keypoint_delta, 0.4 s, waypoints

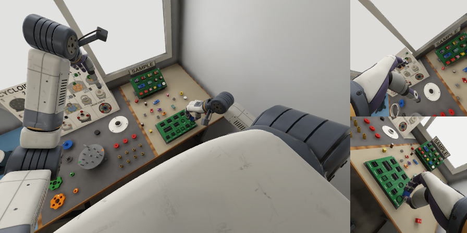R 92 610 359, 1 100 0, -83 0 56, 11, tips 15 33 124, 24 59 125, 6 60 125, -10 42 56, -22 41 51. L -314 354 396, 0 100 0, 53 0 -85, 96, tips 15 12 123, 21 -106 124, 4 -106 125, -13 -107 122, -28 -104 102. Base. Camera 689, 0 86 52, 100 0 0

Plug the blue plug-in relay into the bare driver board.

R481521484486500500516500498t501512496i499494498m499495497r500500500l500500500 L500500500
